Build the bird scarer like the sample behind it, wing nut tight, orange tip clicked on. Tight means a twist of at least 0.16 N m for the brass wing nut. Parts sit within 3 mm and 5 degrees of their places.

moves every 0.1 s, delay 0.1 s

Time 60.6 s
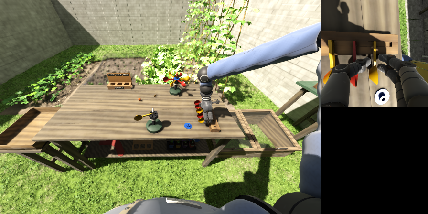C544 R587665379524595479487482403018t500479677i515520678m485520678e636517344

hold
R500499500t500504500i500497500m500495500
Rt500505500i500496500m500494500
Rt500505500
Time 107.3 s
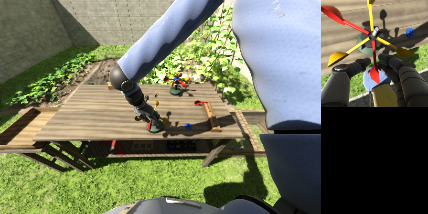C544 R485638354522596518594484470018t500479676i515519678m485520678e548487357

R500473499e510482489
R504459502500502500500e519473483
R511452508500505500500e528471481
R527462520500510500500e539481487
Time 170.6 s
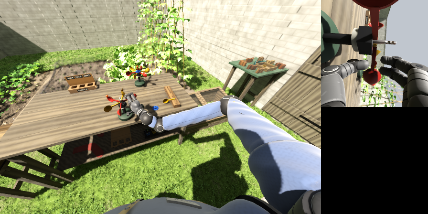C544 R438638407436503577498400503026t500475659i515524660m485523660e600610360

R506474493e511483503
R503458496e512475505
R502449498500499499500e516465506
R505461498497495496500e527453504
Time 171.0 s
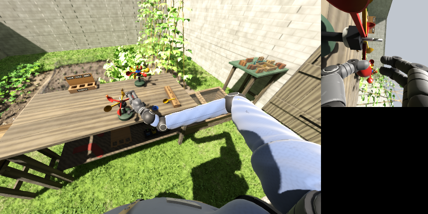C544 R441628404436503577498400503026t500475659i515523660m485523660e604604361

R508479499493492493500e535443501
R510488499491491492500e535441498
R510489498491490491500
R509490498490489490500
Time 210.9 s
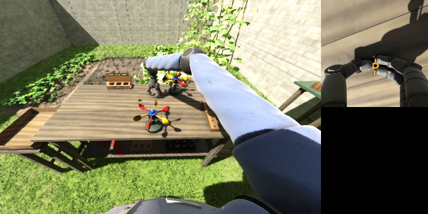C544 R483677465500600500593500464007t500483657i515512659m485513659e538554374

R500478492
R500475486
R499469474500501500500
R499463463
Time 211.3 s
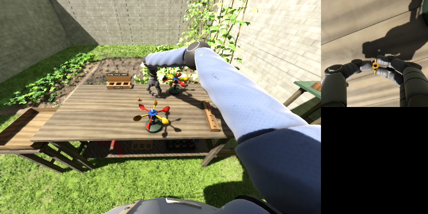C544 R483669462500600500593500464006t500484658i515512660m485513660e543546375

R499458457499502499500
R499456455
R498456455498502500500
R499456454498502500500
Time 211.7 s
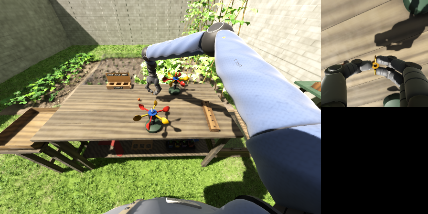C544 R483652445501600501592500462006t500484658i515512660m485513660e559530373

R499456454
R498457454498501499500i500495497e517470490
R498463450498502499500e511463487
R498471445498502499500e512467487
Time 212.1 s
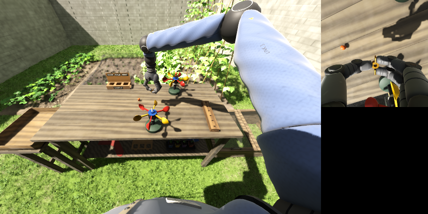C544 R483634426501600501592500460006t500484658i515512660m485513660e571516369

R498480441498502499500e516480490
R498486440498502499500e516489493
R499489439498503499500e515491494
R498490438e507478489
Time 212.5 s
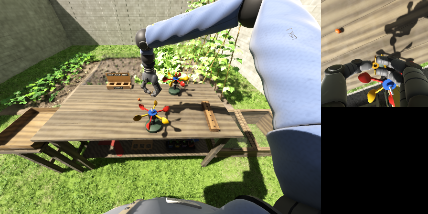C544 R483624402502600501590499457006t500484658i515512659m485513660e579504364

R497493437498502500500e504476488
R497496438498503499500
R498501447
R499506461
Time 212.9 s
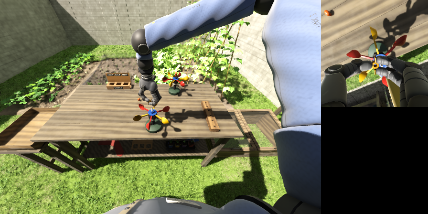C544 R483621376503600500588498453006t500484658i515512659m485513660e582496360

R499505479498501500500
hold
R498499498
hold
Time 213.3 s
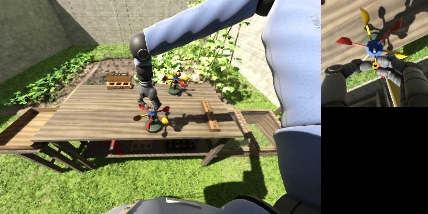C544 R483623366503600499588497452006t500484658i515512659m485513660e582497360

hold
hold
R503501508
R507502515
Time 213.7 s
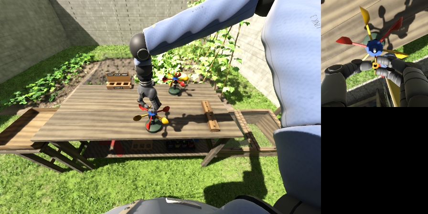C544 R483623366503600499588497452006t500484658i515512659m485513660e582497360

R507502515
R504501511
R502502505
R500503500e499502501
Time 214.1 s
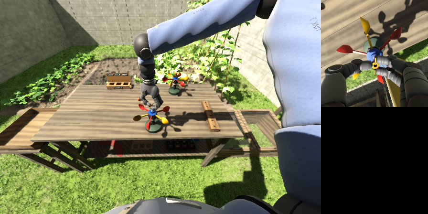C544 R486625372503600498588497452006t500484658i515512659m485513660e584499360

R499505499e498502501
R499506499
R499504499
hold
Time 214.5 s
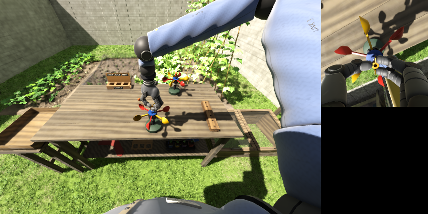C544 R486627372503600498588497452006t500484658i515512659m485513659e584499361

hold
hold
R499505499
R499510499500501500500
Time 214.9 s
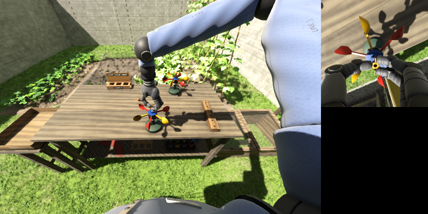C544 R486627372503600498588497452006t500484658i515512659m485513659e584499361

R499510499500505500500
R500506499500511500500
R500502499500521500500
R500499500500531500500
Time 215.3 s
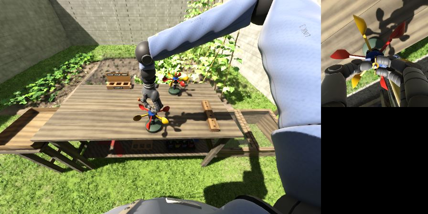C544 R486631372503600498581497442006t500483658i515512659m485513660e584503362

R501499500500537500500e507510503
R501499500500537500500
R500499499500530500500
R500499499500521500500t500505499m500494497
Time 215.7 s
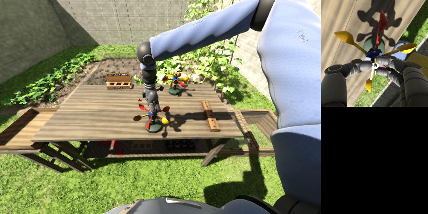C544 R487632372501600497542497409006t500483658i515511659m485513660e587507364

R500499499500511500500
hold
hold
R500499499502500500500t500504499i500497499m500495498
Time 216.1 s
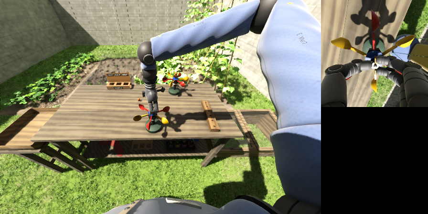C544 R487632372501600497528497404006t500484659i515511659m485513660e588509364

R500498499503500501500t500501499i500499499m500498499
R500495498t500499500i500501500m500501500
R500492498t500498500i500502500m500502500
R500490497t500497500i500504500m500504500
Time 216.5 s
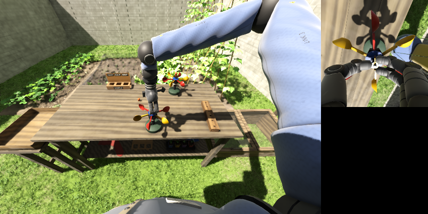C544 R487631372500600499528499404009t500482659i515512659m485514660e589509364

R499490495499500499500t500496500i500505500m500505500
R499492493498500499500t500489501i500513500m500512500
R499493493497500499500t500483501i500520502m500519502
R500495493497500499500t500483508i500526515m500524514
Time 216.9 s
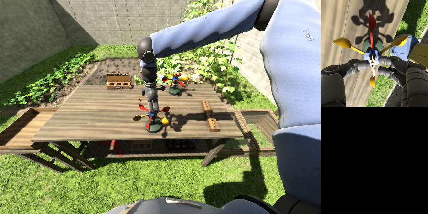C544 R487627370501600497528497404025t500474660i515521660m485523660e589507363

R501497493497500499500t500482516i500518516m500517516
R507499492e506500498
R514499492499499499500i500505506m500505506e513499496
R520498488499494500500e519499494
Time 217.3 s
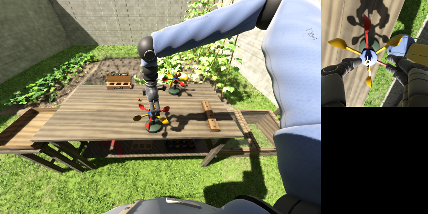C544 R490627367502600494528494404067t500454675i515543676m485544676e590506362

R521498484499490500500e520498493
R514499479500488500500t500499500
R504500476500488500500
R492499479500488499500
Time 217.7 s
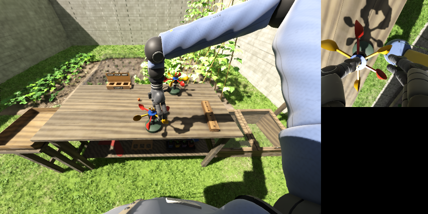C544 R497626360502600494542494409074t500450676i515547678m485547678e597504360

R484499485500488499500t500503500
R478499496500487500500t500503500
R478499507499487500500
R484499518499488500500e483497503
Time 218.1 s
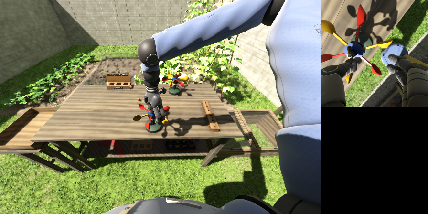C544 R491626357504600495558494419070t500454676i515547678m485547678e591503361

R493499526500488500500t500498500
R505499527501488500500t500497500
R516499524501488500500
R524498515500488500500t500497500
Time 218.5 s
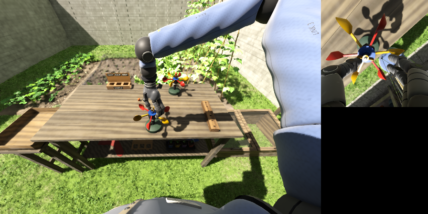C544 R490627367505600495572493431070t500454676i515546678m485547678e587502361

R527498505500488500500t500498500
R525499494501488500500
R519499485501488500500
R508499479500488499500e506496496
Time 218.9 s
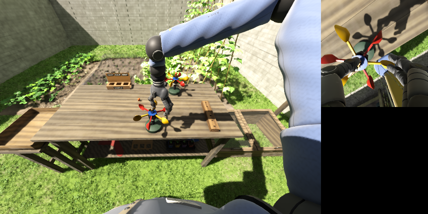C544 R501627368505600496583494445075t500449677i515546678m485547678e596501358

R497499478500488499500t500503500e495493498
R484499482500488499500t500504500e485496503
R477499491500488500500e479499505
R475499504500488500500
